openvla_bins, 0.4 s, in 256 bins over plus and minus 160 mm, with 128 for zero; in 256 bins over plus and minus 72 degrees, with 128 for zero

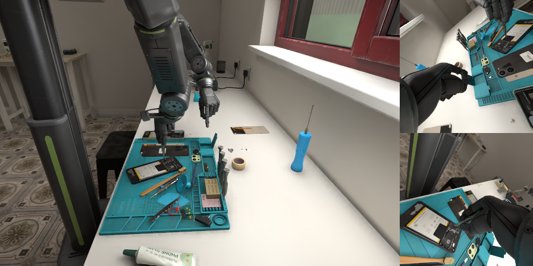R -113 25 685, -2 88 47, -43 -43 79, 1, tips 11 33 104, 20 47 106, 5 45 105, -8 34 52, -18 34 47. L 19 -51 850, -8 89 44, -38 -43 82, 0, tips 28 -65 79, 24 -89 104, 5 -33 54, -8 -32 49, -18 -31 46. Base. Camera 1180, 2 -89 -45

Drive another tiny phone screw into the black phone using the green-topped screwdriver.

128 127 129 130 58 92 0 128 128 128 128 128 128 128 128 128 128 128 128 128 128 128 128 128 128 128 128 128 0 128 128 128 128 128 128 128 128 128 128 128 128 128 128 128 128 128 128
